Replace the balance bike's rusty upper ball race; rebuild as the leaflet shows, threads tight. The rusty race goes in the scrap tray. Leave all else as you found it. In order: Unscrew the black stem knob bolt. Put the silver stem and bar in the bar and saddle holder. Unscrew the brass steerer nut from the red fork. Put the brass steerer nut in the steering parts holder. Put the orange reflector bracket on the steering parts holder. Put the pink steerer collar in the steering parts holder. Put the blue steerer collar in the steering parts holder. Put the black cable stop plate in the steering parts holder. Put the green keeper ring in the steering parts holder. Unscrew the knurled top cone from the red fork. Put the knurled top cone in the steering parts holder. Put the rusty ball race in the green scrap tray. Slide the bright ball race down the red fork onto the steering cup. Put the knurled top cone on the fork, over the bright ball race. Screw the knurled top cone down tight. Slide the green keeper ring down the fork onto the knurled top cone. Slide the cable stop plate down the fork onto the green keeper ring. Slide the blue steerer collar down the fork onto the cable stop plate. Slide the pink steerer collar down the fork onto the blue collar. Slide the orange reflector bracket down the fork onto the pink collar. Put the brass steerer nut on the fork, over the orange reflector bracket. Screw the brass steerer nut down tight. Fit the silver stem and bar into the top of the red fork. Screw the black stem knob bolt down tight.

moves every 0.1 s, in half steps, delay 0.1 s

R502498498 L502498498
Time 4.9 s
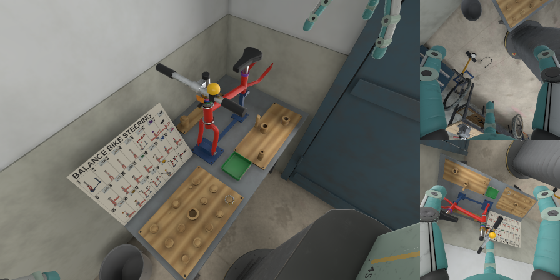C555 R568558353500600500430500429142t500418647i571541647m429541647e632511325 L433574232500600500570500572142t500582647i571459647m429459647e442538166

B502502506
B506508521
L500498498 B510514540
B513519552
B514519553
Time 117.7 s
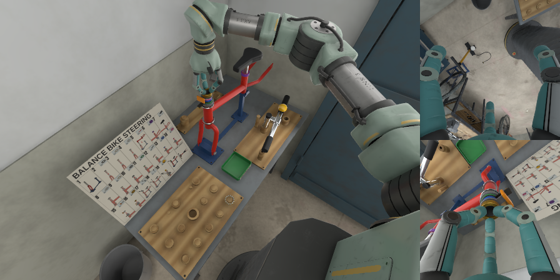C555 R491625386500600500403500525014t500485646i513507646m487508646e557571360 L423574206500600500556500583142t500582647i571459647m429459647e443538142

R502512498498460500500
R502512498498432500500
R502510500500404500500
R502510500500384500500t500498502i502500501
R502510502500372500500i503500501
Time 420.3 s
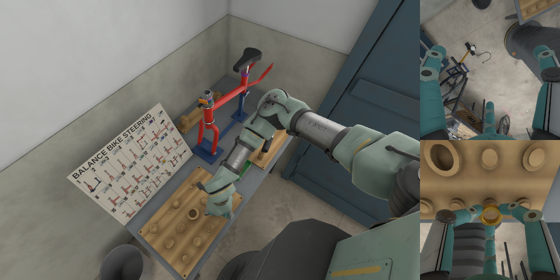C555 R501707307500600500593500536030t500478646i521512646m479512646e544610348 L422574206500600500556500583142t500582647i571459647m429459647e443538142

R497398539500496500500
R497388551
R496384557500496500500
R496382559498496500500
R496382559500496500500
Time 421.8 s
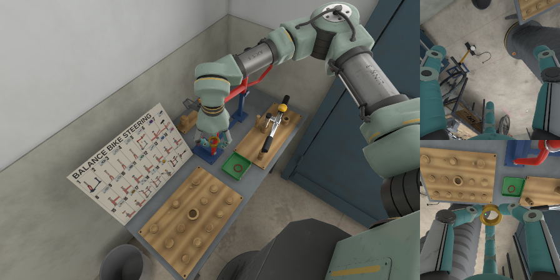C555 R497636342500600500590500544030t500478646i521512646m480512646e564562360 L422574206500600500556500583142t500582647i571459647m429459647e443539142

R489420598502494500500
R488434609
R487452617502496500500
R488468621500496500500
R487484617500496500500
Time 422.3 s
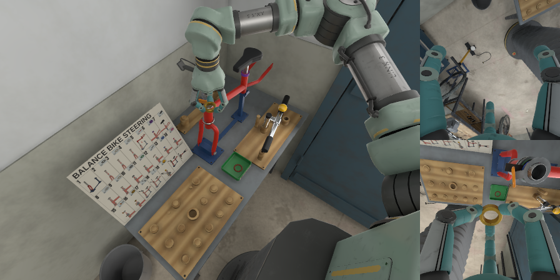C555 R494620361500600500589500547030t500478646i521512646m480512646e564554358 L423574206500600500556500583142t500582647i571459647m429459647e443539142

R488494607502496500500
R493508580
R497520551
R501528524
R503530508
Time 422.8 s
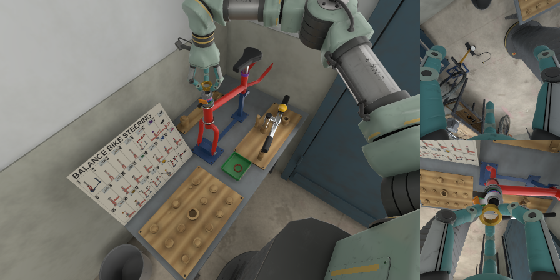C555 R491619385500600500587500549030t500478646i521512646m480512646e557555357 L422574206500600500556500583142t500582647i571459647m429459647e443539142

R502520500
hold
hold
hold
hold
hold
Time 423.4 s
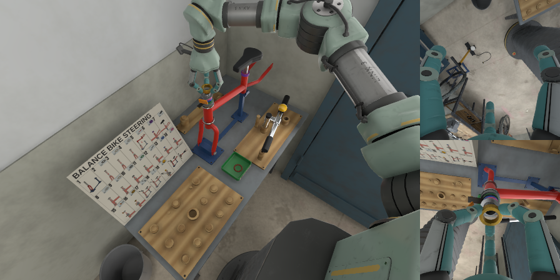C555 R491624386500600500587500549030t500478646i521512646m480512646e556558358 L423574206500600500556500583142t500582647i571459647m429459647e443539142

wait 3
R501498496
R503504496
R504508497
R504512499i471483482m527483483
R502512500
R502512498
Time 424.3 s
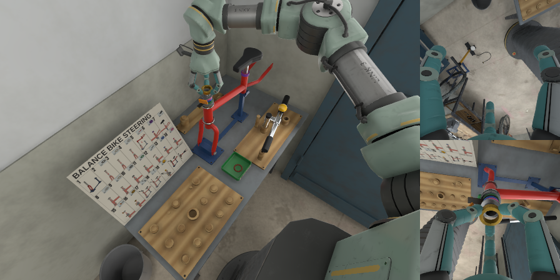C555 R491625386500600500587500549030t500478646i521512646m479512646e556559358 L423574206500600500556500583142t500582647i571459647m429459647e443539142

R502512498
R504510497
R504510497
R504508497
hold
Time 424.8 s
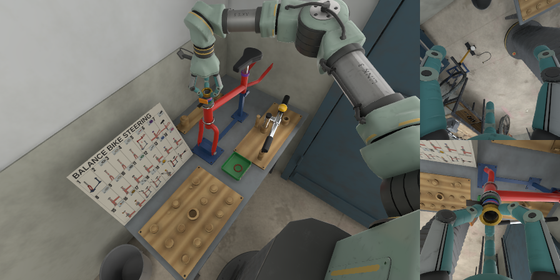C555 R491628386500600500587500549030t500478646i521512646m479512646e556560358 L422574206500600500556500583142t500582647i571459647m429459647e443539142

hold
R504496497
hold
hold
hold
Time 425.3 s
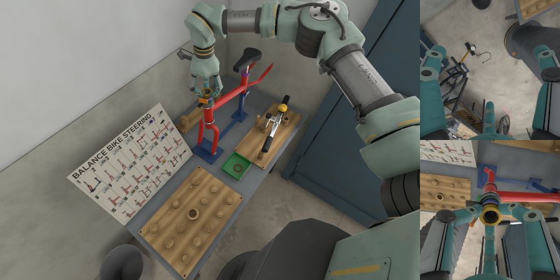C555 R491629386500600500587500549030t500478646i521512646m479512646e556560358 L422574206500600500556500583142t500582647i571459647m429459647e443539142

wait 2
R503498496500510500500
R503498496498526500500
R503498496498554500500
R503498496500578500500
R503498496500576500500
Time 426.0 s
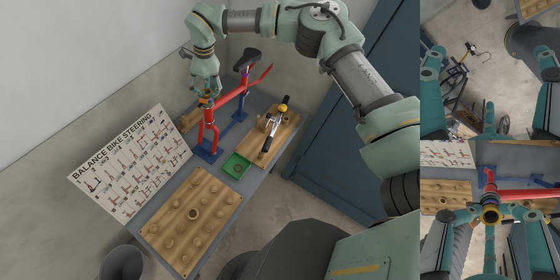C555 R491629386500600500593500537030t500478646i521511646m480512646e556561358 L423574206500600500556500583142t500582647i571459647m429459647e443539142

R503498496500558500500
hold
R503498496500514500500
hold
hold
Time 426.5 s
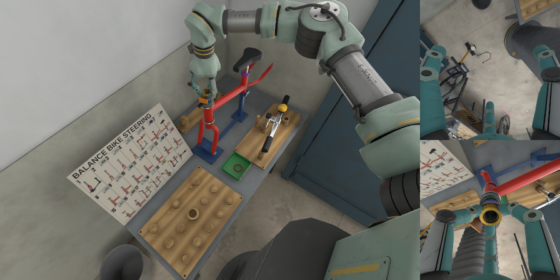C555 R491629386500600500600500500030t500478646i521511646m480512646e557561358 L423574206500600500556500583142t500582647i571459647m429459647e443539142

hold
Rt500518492i477488488m520487489
Rt500506498i492496497m507495497
Rt500499500i501500500m499500500
Rt500498500i501501500m498501500
Rt500497500i502501500m497502500
Rt500497500i502502500m497502500
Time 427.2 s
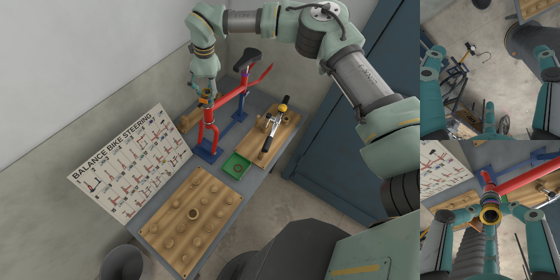C555 R491628386500600500600500499034t500476647i524512647m479513646e557561358 L423574206500600500556500583142t500582647i571459647m429459647e443539142

Rt500498499m498501500
hold
Rt500499500
Rt500498500m499500500
R502496498
R504488499t500499500
R504480499
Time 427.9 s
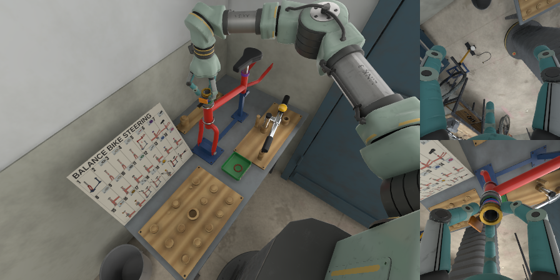C555 R491629386500600500600500499041t500471646i526514647m476514646e557561358 L423574206500600500556500583142t500582647i571459647m429459647e443539142

R504472499
R504472499
hold
hold
R502496498
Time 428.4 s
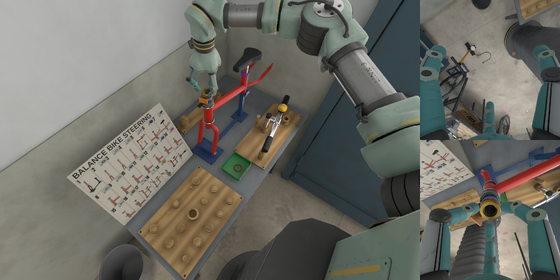C555 R491624386500600500600500499041t500471646i526514647m475514646e557559358 L423574206500600500556500583142t500582647i571459647m429459647e443539142

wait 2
R504496497500498500500t500507500i492496499m507496500
R504496497500494500500t500511500i488494499m510494500
R504496497500484500500t500511500m510494500
R502498500500472500500t500502500i497499499m503498499
R502498500500448500500t500509496i488493494m512493494
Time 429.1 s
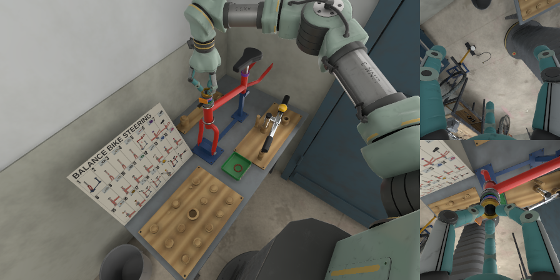C555 R492624386500600500600500505020t500482646i516509646m484509647e557559358 L423574206500600500556500583142t500582647i571459647m429459647e443539142

R502498498500422500500t500501500i499499500m502499500
R502496498500400500500t500510497i489494495m512493495
R502496498500386500500t500514493i484491489m517490489
R502496498500380500500t500499501i501501501m500500501
R504498497500378500500t500503499i494497498m506497497
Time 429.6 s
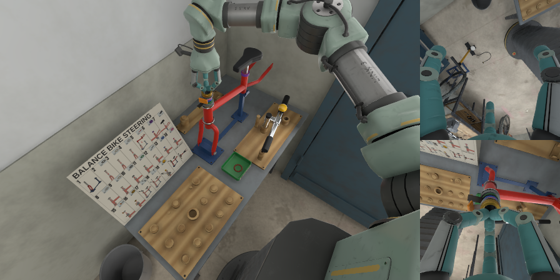C555 R491624386500600500577500564000t500491642i506503641m494502641e556558358 L423574206500600500556500583142t500582647i571459647m429459647e443539142

R504498497500378500500t500494504i507505506m493505505
R504498497500378500500t500500501i501501501m500501501
R502498498500378500500t500495503i506504504m493505504
R502498498500382500500
R502500498500404500500i503502502
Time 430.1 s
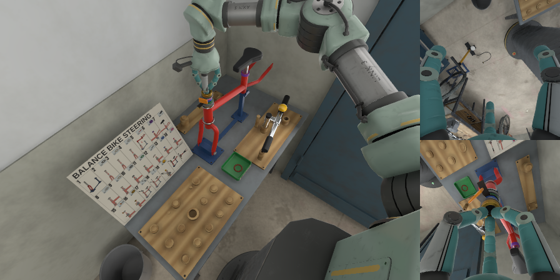C555 R491624386500600500497500600009t500487646i511506645m490506645e556557357 L423574206500600500556500583142t500582647i571459647m429459647e443539142

R504504499500432500500
R504510497500460500500
R504514497500480500500
R504510497500496500500
R504510499498512500500i501500500
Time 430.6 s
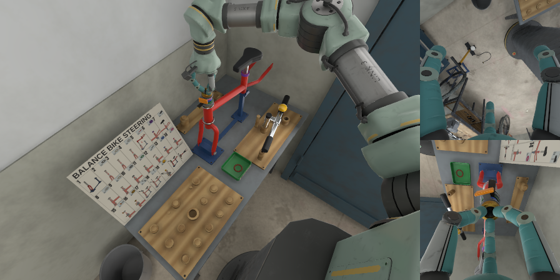C555 R491625386500600500456500590014t500485646i512507647m487508647e556557357 L423574205500600500556500583142t500582647i571459647m429459647e443539142

R502510500498540500500
R502510500498568500500m500499500
R502510500500598500500
R502510500500620500500
R504510499500634500500
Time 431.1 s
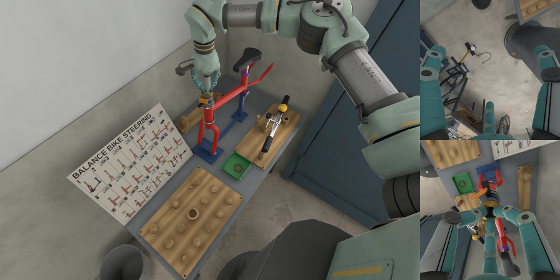C555 R491625386500600500496500600012t500486646i512507646m488507646e556558357 L423574205500600500556500583142t500582647i571459647m429459647e443539143

R504510499500640500500t500498501
R504510501500640498500
R504508501500640498500t500497502m498500501
R504508501500640498500t500496502
R504508501500640498500
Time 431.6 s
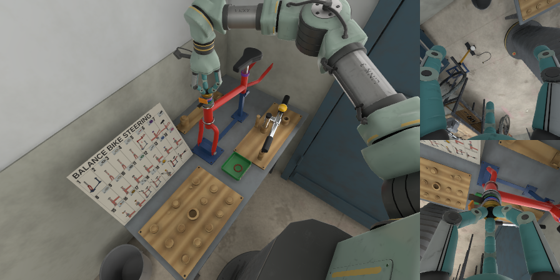C555 R491625386500600499583501556012t500487646i513507646m488507646e556559358 L422574205500600500556500583142t500582647i571459647m429459647e443539142

R504508501500640498500m497501501
R506508499500640498500t500495502
R506510499500640498500m496501502
R506510499500640498500
R506510501500640498500t500496502
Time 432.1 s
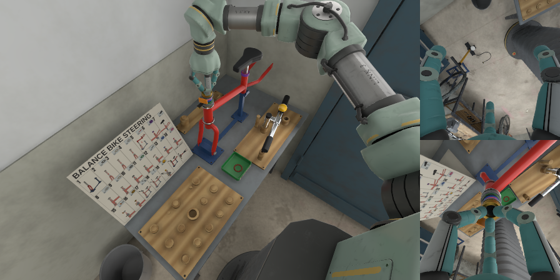C555 R491625386499600499591501459013t500485646i513507646m488507646e557561358 L422574205500600500556500583142t500582647i571459647m429459647e443539142

R506510501500640498500m496502502
R506510501500640498500
R506510501498640498500
R508510501498640498500t500497502
R508510501498640498500m496503502
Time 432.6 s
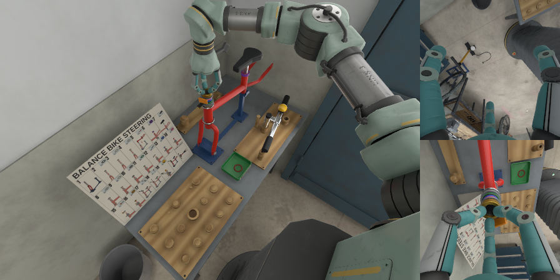C555 R491625386499600501522501403014t500484647i513507646m487507646e557563359 L422574205500600500556500583142t500582647i571459647m429459647e443539142

R508510499498642498500
R508510497498642498500e492512499
R506512497498640498500e490514499
R506512497498640498500e490516499
R506512497498640498500m498503501e492518499
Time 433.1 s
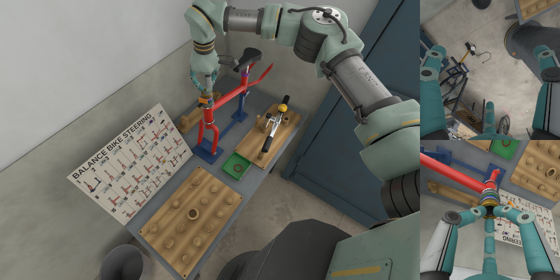C555 R491625386500600501422500438015t500484647i513507646m486507647e557564359 L423574205500600500556500583142t500582647i571459647m429459647e443539142

R506512497498640500500e494518501
R506512497498640500500m499502501
R504512497498634500500
R504512497498606500500
R504512497498570500500t500497501
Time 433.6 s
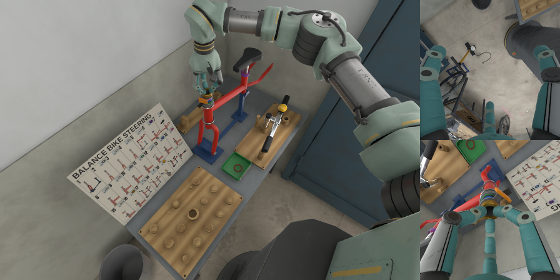C555 R491625386500600501403500524015t500485647i513507646m486509647e557566359 L423574206500600500556500583142t500582647i571459647m429459647e443539142

R504512497498536500500m500500501
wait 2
Rm500500501
hold
R503510496t500496501i502501500m498501501
R503506496
R503500496498496498500
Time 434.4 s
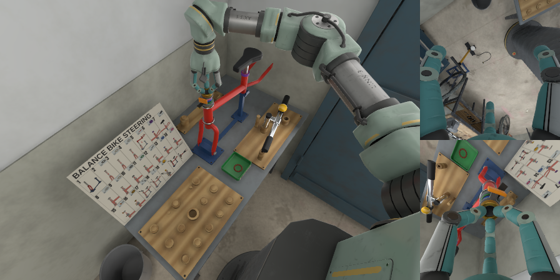C555 R491625386500600501415499553015t500484647i513507646m486509647e557567359 L423574205500600500556500583142t500582647i571459647m429459647e443539142

R504494497498486498500t500496501
R504492497498474500500t500500501i499500500m501499500
R504492497500448500500t500509496i491495496m510494495
R504492497500424502500t500517492i482490490m519489488
R504494497500398500500t500502500i500500501m500499500
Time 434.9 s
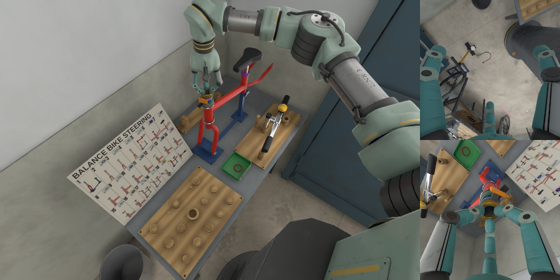C555 R491625386500600500408501540016t500483647i513508646m487508647e557566359 L422574206500600500556500583142t500582647i571459647m429459647e443539142

R504496497500382500500t500496502m494503503
R502498498500372500500t500494503
R502498498500370502500
R502498498500370500500
R504498497500370500500
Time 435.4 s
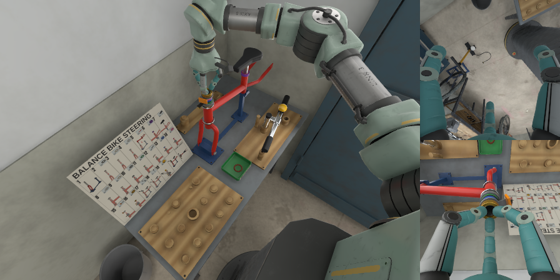C555 R491624386500600500410500457013t500485646i513507647m488507646e557564359 L423574206500600500556500583142t500582647i571459647m429459647e443539142

R502496498500368500500
R502496498500368500500
R502496498500368502500
R504498497500368502500
R502498500500368502500
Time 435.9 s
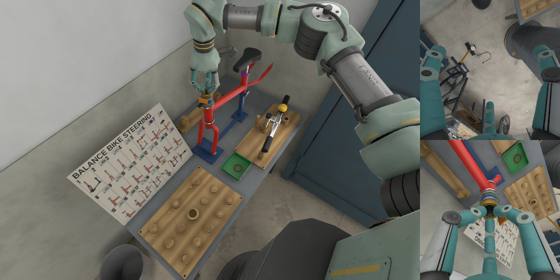C555 R491624386500600500485500401014t500485646i513507647m487507646e557562359 L423574206500600500556500583142t500582647i571459647m429459647e443539142

R504498499500370500500
R502498498500370500500
R502498498500370500500
R502498498500368500500
R502496498500368502500
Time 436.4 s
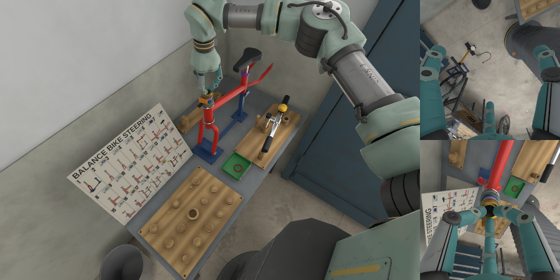C555 R492624386500600499567499426014t500485646i513507647m487507646e557560358 L423574206500600500556500583142t500582647i571459647m429459647e443539142

R504496497500368502500
R504496497500368502500
R504498497502370500500
R502498498502370500500
R502498498500370500500
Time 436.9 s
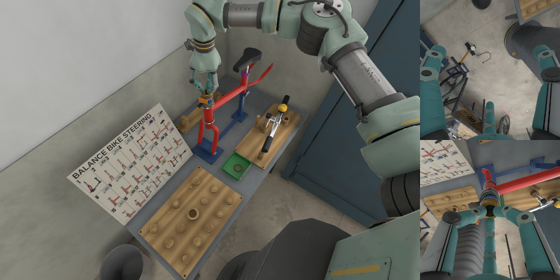C555 R492624386500600500597500524014t500485646i513507647m487507646e557559358 L423574206500600500556500583142t500582647i571459647m429459647e443539142

R502496498500368500500
R502496500500368500500
R502496498500368502500
R504498497500370500500
R504500497500374500500
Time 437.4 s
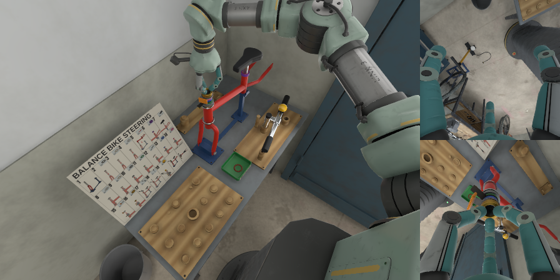C555 R491624386500600500534500594014t500485646i513507647m487507646e556557358 L422574206500600500556500583142t500582647i571459647m429459647e443539142

R504502499500398500500
R502504498500430500500
R502510498500460500500
R502514498500480500500
R504510497500496500500
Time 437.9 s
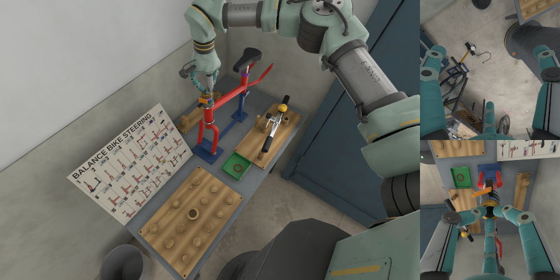C555 R491625386500600500466500594014t500485646i513507647m487507646e556557357 L423574206500600500556500583142t500582647i571459647m429459647e443539142

R504510499500512500500
R504510499500540500500t500499501i502500500
R502508502500568500500
R502508502500598498500t500498502i503500501
R502508502500620498500
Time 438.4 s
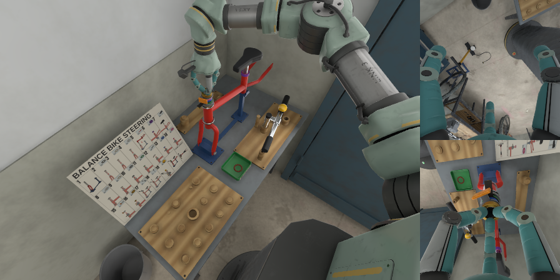C555 R491626386500600500481500598012t500487645i512508646m488507646e556558358 L423574205500600500556500583142t500582647i571459647m429459647e443539142

R502508502500634500500t500497502
R504510501500640500500
R504510501500640500500t500496502
R504510501500640498500
R504510501500640498500t500495502i502501501
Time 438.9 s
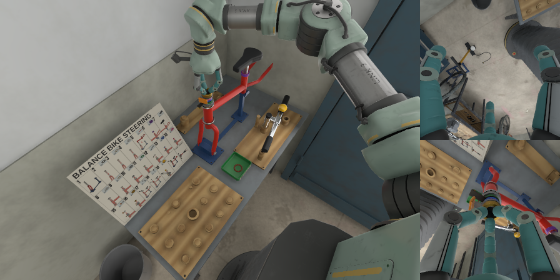C555 R491625386500600499560501580012t500487646i513507646m488507646e556559358 L422574205500600500556500583142t500582647i571459647m429459647e443539143

R504510501500640498500m498501501
R506510501500640498500t500494502
R506510501500640498500t500494503i502502501
R506510499500640498500m497501502
R506510501500640498500e492506499
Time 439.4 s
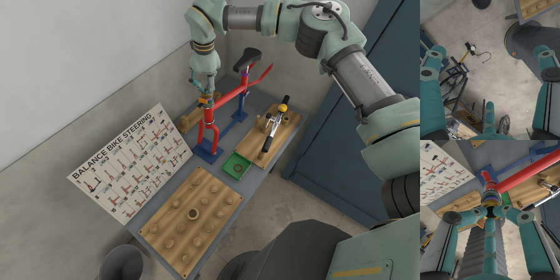C555 R491626386499600500600501491012t500486646i513507647m488507646e557561358 L422574205500600500556500583142t500582647i571459647m429459647e443539142

R506510501500640498500e492506499
R506510501498640498500t500495502i501502500m497501501
R506510501498640498500
R508510501498640498500i500501500m497501501
R508510501498640498500
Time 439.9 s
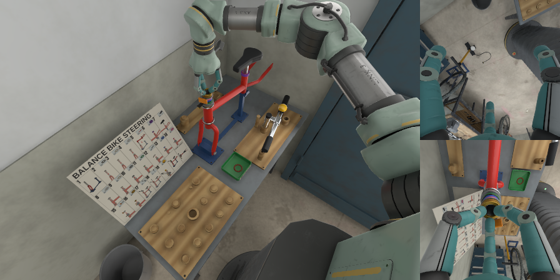C555 R491625386499600500535501406015t500484647i514508647m487507647e557561358 L422574205500600500556500583142t500582647i571459647m429459647e443539142

R508510499498640498500
R508512499498640498500
R508512499498640498500i500501501m499502501
R508512499498640498500t500497502
R508512497496642499500t500498502
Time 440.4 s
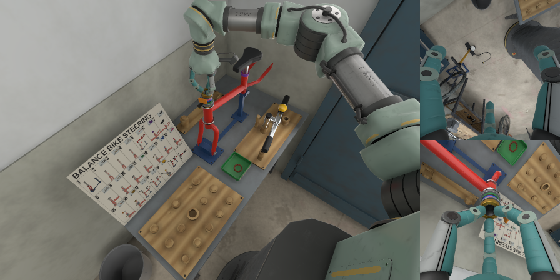C555 R491625386499600501438500421016t500484647i514508647m486507647e557563359 L422574205500600500556500583142t500582647i571459647m429459647e443539142

R508512497496642501500t500498501i500501500
R506512497498640500500m500501500
R506512497498640500500
R503512496498634498500i500499500m501500500
R503512496498606500500t500498501
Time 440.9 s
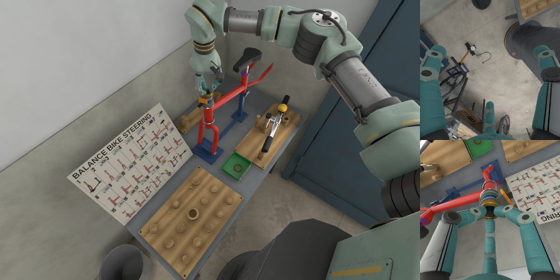C555 R491625387500600501401500512016t500484647i513509647m486509647e557566359 L423574206500600500556500583142t500582647i571459647m429459647e443539142

R503512496498570500500
R503510496498536500500m501499500
Rm501499500
hold
Ri501499500
